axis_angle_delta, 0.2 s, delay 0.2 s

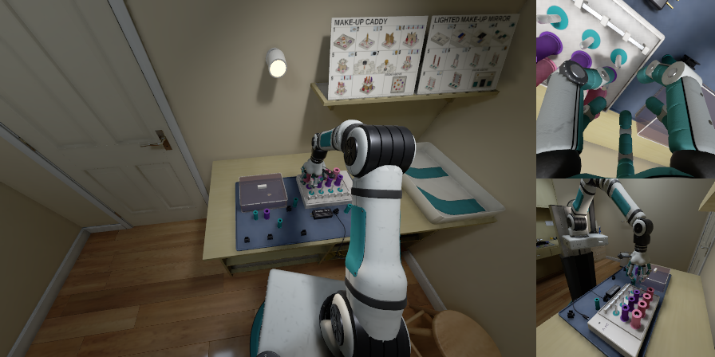R 649 75 151, 0 1 -100, 7 100 1, 55, tips 0 -35 147, 34 -11 146, 21 29 147, -21 28 146, -33 -11 146. Base. Camera 20 200 868, 64 10 -76, 16 -99 0

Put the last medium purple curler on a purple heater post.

position: -6.0 7.2 0.0; rotation: -0.32 0.19 0.93 0.8; thumb: 0.0 0.0 0.0; index: 0.0 0.0 0.0; middle: 0.0 0.0 0.0; little: 0.0 0.0 0.0
